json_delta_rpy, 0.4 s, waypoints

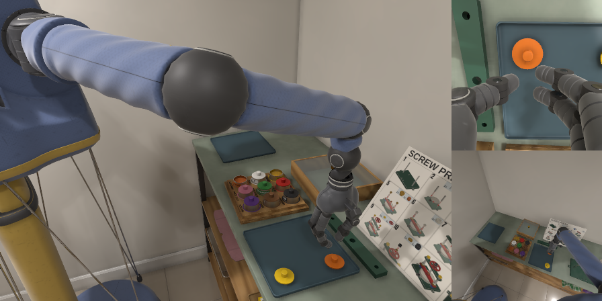R 539 -793 84, 0 1 -100, -90 43 1, 19, tips 0 -21 177, 15 20 178, -15 20 178. Camera -100 -1161 749, 53 70 -47, 77 -63 -6

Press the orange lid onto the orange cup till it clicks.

{"arm": {"position": {"x": -6.9, "y": -22.9, "z": -16.5}, "rotation": {"roll": -0.4, "pitch": -0.1, "yaw": -0.1}, "thumb": {"thumb_x": 0.0, "thumb_y": 0.5, "thumb_z": 0.1}, "index": {"index_x": 0.0, "index_y": -0.1, "index_z": 0.1}, "middle": {"middle_x": 0.0, "middle_y": -0.8, "middle_z": -0.1}}}
